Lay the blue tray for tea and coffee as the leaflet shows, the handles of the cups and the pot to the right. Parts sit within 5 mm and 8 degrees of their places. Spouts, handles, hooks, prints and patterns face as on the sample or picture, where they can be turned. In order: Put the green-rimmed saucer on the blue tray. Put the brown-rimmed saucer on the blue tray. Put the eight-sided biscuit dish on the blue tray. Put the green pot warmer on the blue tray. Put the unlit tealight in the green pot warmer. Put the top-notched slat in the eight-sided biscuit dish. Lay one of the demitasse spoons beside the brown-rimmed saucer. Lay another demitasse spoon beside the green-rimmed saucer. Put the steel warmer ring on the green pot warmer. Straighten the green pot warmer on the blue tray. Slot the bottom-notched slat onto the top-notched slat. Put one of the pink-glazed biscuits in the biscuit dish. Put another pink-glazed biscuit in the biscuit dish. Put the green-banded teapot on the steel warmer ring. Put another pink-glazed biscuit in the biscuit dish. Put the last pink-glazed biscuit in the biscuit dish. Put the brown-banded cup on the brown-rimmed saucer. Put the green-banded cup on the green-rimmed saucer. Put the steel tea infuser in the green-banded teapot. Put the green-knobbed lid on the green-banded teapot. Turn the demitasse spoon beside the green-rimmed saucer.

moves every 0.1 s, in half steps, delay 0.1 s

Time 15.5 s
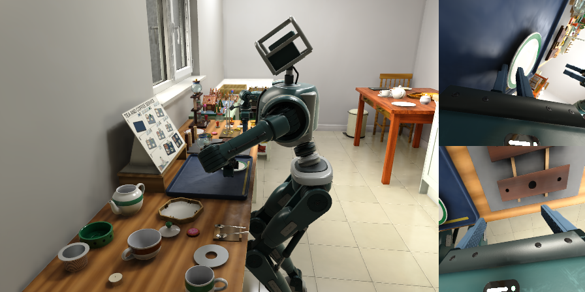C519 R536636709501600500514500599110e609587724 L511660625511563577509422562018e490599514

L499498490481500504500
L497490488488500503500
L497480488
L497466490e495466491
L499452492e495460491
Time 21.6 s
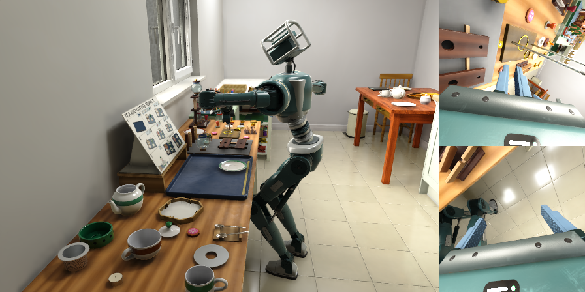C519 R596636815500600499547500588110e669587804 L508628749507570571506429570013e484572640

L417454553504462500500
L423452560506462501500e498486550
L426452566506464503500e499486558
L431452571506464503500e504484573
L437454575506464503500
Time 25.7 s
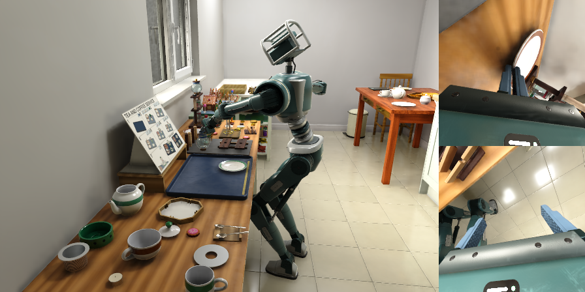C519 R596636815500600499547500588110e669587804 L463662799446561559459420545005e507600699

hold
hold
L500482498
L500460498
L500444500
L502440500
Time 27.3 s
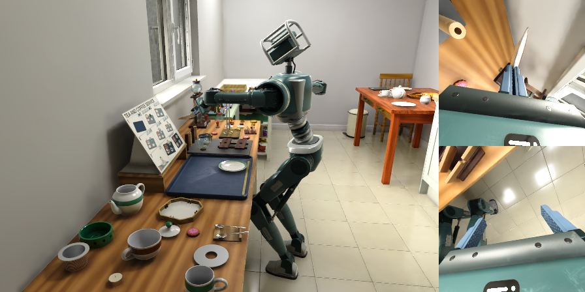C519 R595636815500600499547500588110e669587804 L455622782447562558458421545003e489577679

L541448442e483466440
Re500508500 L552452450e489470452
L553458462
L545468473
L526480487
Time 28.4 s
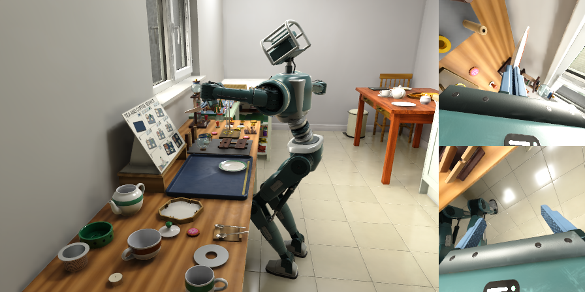C519 R596636815500600499547500588110e669587804 L469608768447562558458421545003e485566663

B495508496
B493511495
B490514493
B488517492
B487520490
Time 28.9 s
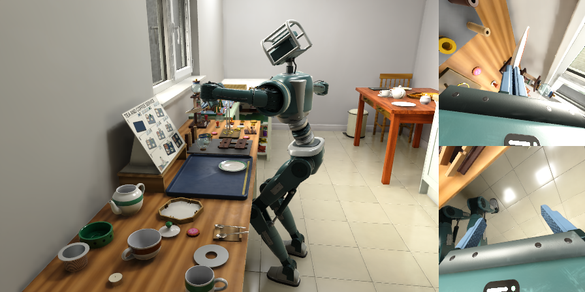C519 R598636810500600499548500588110e671587798 L471608764448562559459421546003e485566659

B485523489
B483526488
B482528487
B481530485
B479532484
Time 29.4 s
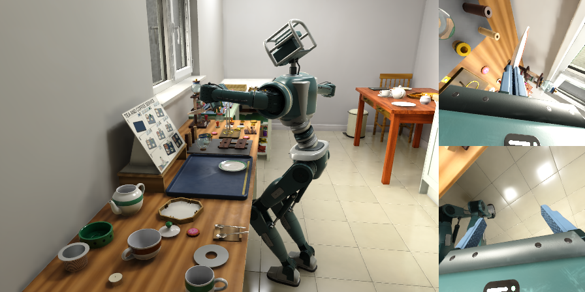C519 R604636794500600499552500586110e677587779 L475608754451562561461421548003e484566648

B478534484
B477536483
B476538482
B475539482
B475539482
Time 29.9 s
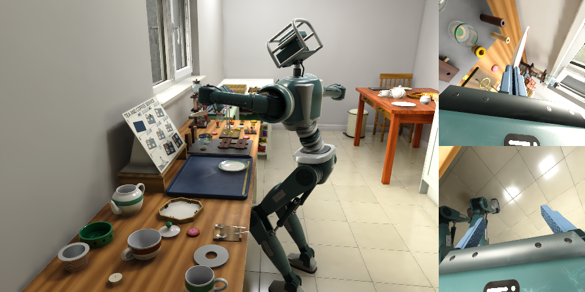C519 R612636771500600499557500582110e684587752 L480608740455562564464421550003e483566634

B475539481
B474540480
B474540480
B474540481
B475540482
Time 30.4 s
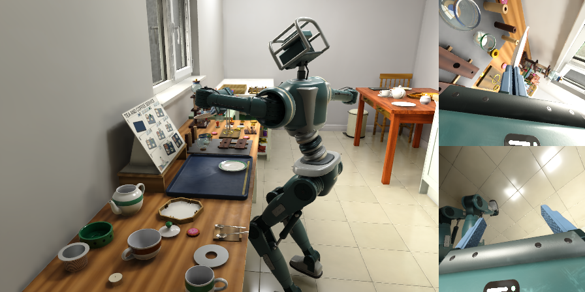C519 R619636745500600499563500578110e689587720 L486608723459562567468421553003e481566617

B475539482
B476537482
B477536482
B478535483
B479533484
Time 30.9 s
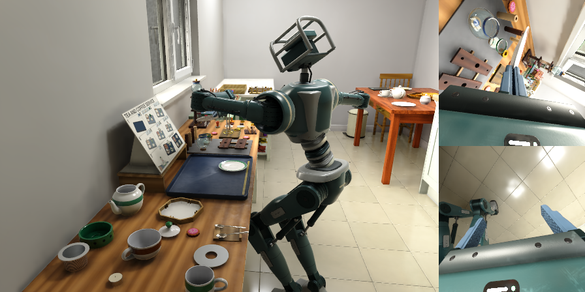C519 R624636719500600499568500573110e692587689 L490608706464562570471421555003e477566600

B480531486
B481528487
B483526487
B485524488
B486521490
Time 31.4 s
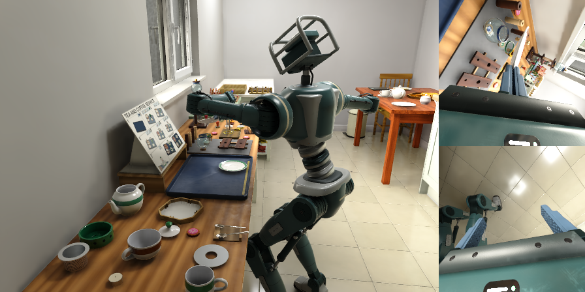C519 R627636698500600499572500569110e693587665 L492608692468562572474421556003e474566588

B488518492
B490515493
B492512494
B494509495
B496505497
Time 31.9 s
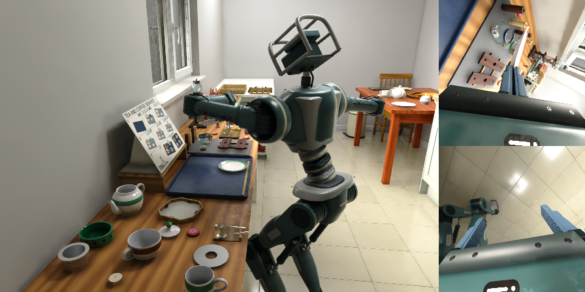C519 R627636686500600499574500567110e693587651 L492608685470562573476421557003e471566580

hold
hold
hold
hold
hold
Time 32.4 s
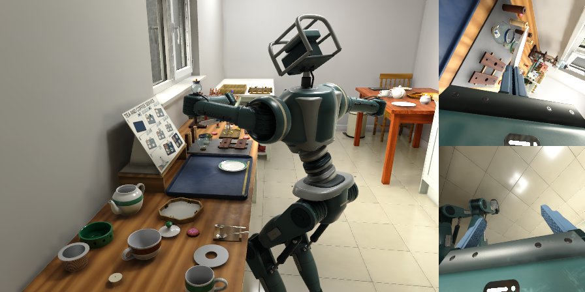C519 R628636684500600499574500567110e693587649 L493608684471562573476421557003e471566579

L507508475502486500500
L512518447502470500500
L516522435502464500500
L515522437502464500500
L515522437502464502500
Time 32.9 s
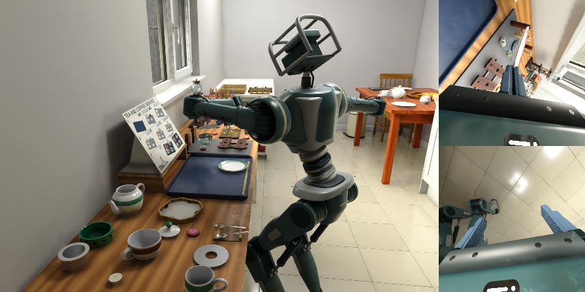C519 R628636684500600499574500567110e693587649 L495612673456561566465421550003e471568580

L515522437502464502500
L518522436502464500500
L518522436500464500500e521498529
L518522436500464502500e523476531
L516522433502464502500e528470533
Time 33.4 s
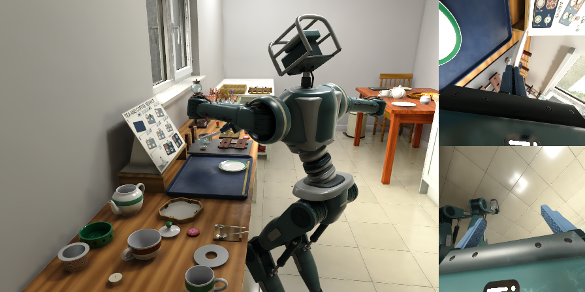C519 R628636684500600499574500567110e693587649 L500618656437561548451420536003e475571586

L518522434502464502500e530472534
L518522434500464502500e532478534
L520522432500464502500e536480534
L518520432500462502500e537480532
L518520432500462502500e537482530
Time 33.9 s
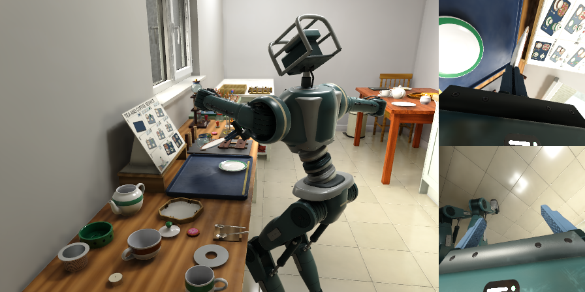C519 R628636684500600499574500567110e693587649 L505624638424560525443420517003e483564595

L520522434500464502500e533486528
L520522432500464502500e533486526
L520522432500464502500e539486527
L522522432500464502500e539484525
L522520432500464502500e540484523
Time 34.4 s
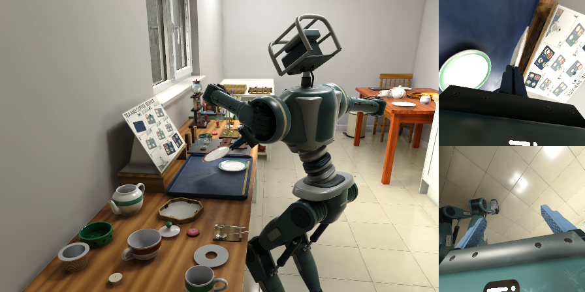C519 R628636684500600499574500567110e693587649 L511630621420559498441420498003e492560602

L522520432500462502500e534484518
L522522432500462502500e538484518
L522522434500464502500e536484516
L524522434498466502500e530496516
L523528440498468502500
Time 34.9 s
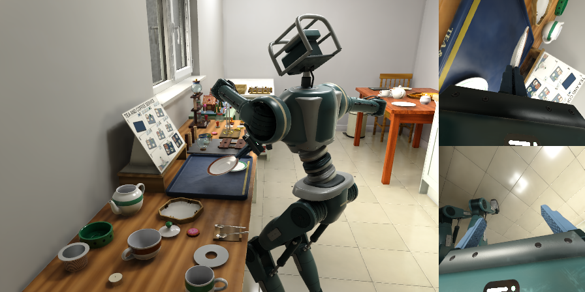C519 R628636684500600499574500567110e693587649 L517636603424559471446419478003e501556607

L518532450500472502500
L512532467500482502500
L508526481498490502500
L505514493
L500504498500498500500
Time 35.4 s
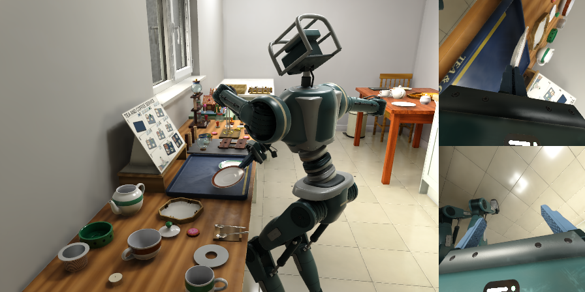C519 R628636684500600499574500567110e693587648 L520643593430558458451418469003e503562609

L500500500500500500500
L500498500
L500500502
L498508502498500502500
L496520500496502502500
L496530500
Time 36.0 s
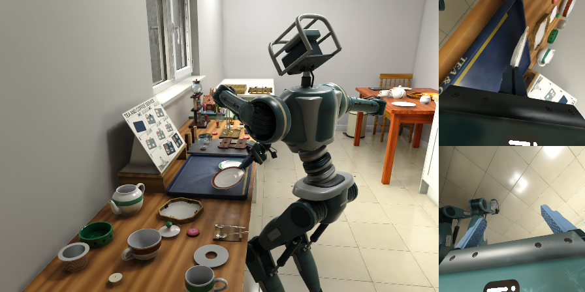C519 R628636684500600499574500567110e693587648 L520645593431558457451418469003e503563609

L498536500
L500536500500500502500
L500536498e500542502
L502536500e488542497
L500532500e485536492
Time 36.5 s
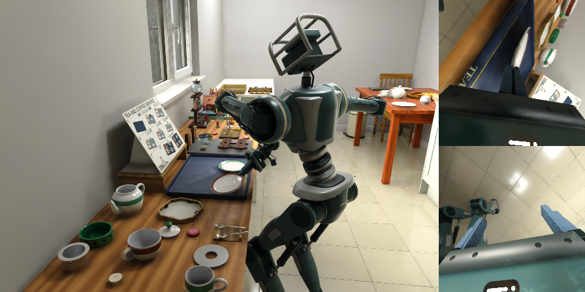C519 R628636684500600499574500567110e693587648 L520653593429555456453416472003e505572611

L500526500
L500520500
L500514500
L498508500
hold
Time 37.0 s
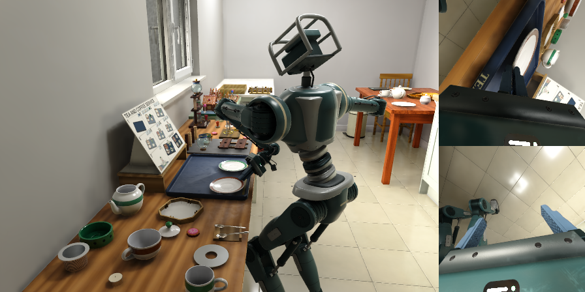C519 R628636684500600499574500567110e693587648 L520659593428554456453416472004e505578611

hold
L500504500503500494514
hold
hold
hold
